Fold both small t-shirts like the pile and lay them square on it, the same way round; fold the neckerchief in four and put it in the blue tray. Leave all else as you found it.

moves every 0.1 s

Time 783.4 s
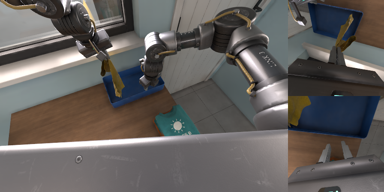C561 R508644345495599512572495570034e568554338 L460594352512593535407522472002e395514314

L500500500503519507500
L500500499502519507500e502495499
L500500500502519507500
L501499500503519507500
L500500500503519507500
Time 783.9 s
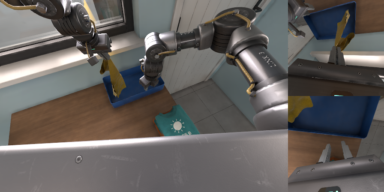C561 R508644345495599513572495570034e568554338 L460594352512593535401511505002e395512313

L500499500503519508500
L500499500502519508500
L500499499502519507500
L500500499502519507500
L500500500503519507500
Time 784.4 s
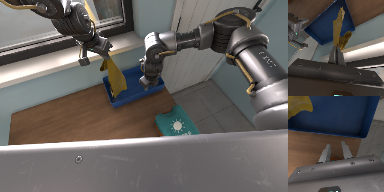C561 R508644345495599513572495570034e568554338 L460594352511593535408497538003e396512313

L500500500503519507500
L500500500502519507500
L500500500502519507500
L501500500502519507500e502496499
L500500499503519507500
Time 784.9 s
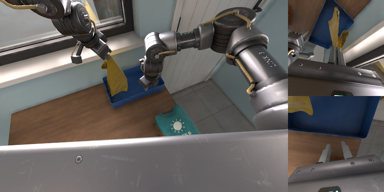C561 R508644345495599512572495570034e568554338 L460594352512593535427484566003e396511313

L500499499503519507500
L500499500502518507500
L500500500502518507500
L500500500502519507500
L500500500502518507500
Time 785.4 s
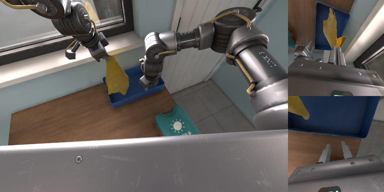C561 R508644345495599512572495570034e568554338 L460594352511593535452474584003e396510313

L500499500502511505500
L500500500501504502500
L500500500500501500500
L500500500
hold
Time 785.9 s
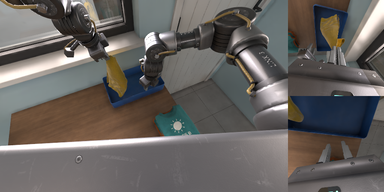C561 R508644345495599513572495570034e568554338 L460594352511593535462472588003e396510313

hold
hold
hold
hold
hold
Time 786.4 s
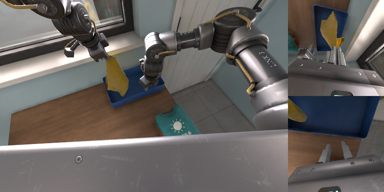C561 R508644345495599513572495570034e568554338 L460594352511593535462472588003e396510313

hold
hold
hold
hold
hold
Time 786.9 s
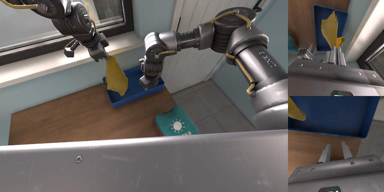C561 R508644345495599513572495570034e568554338 L460594352511593535462472588003e396510313

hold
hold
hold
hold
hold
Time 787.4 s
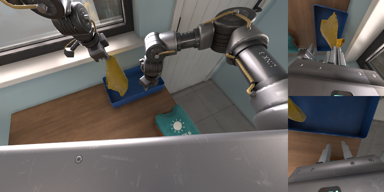C561 R508644345495599513572495570034e568554338 L460594352511593535462472588003e396510313

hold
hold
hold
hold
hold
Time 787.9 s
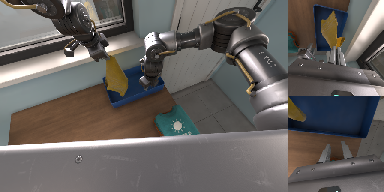C561 R508644345495599513572495570034e568554338 L460594352511593535462472588003e396510313

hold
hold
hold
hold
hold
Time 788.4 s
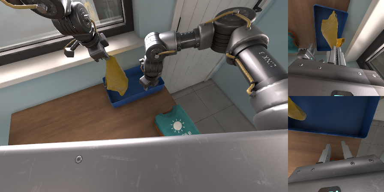C561 R508644345495599513572495570034e568554338 L460594352511593535462472588003e396510313

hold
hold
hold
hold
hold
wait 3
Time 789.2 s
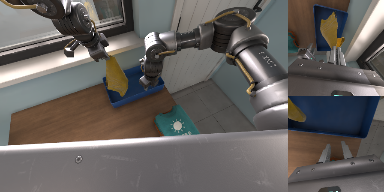C561 R508644345495599513572495570034e568554338 L460594352511593535462472588003e396510313

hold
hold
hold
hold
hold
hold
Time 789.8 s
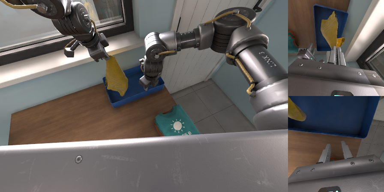C561 R508644345495599513572495570034e568554338 L460594352511593535462472588003e396510313

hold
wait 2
R500499500 L500500500500501500500
R501497501500500501500 L500500500500502500500
R501494502499501502500 L500500499500504501500
R502492504499501503500 L500499499500505501500
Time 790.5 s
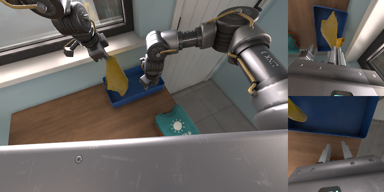C561 R508643345493599512572497569034e569553338 L460594352512593534465471589003e396510313

R502490505499502504500 L500499499500507501500
R503487506498502504503 L500500500500509501500
R502484507498502505500 L500500500500512501500
R501483508498503506500 L500500500500513501500e494499496
R500483508497503507500 L499500499500513502500
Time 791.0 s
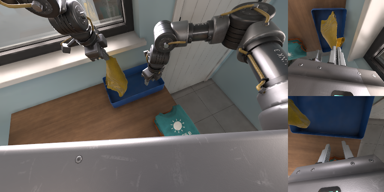C561 R509635349485598509575505566037e577550338 L460594352516593532483471594003e394511311

R500482508497503507500 L500500499500514502500
R500481508497503507500 L500500500500514502500
R499482507498503507500 L500500500500514501500
R498483507498503507500 L499500500500514501500
R497483507497503507503 L499500499500514501500
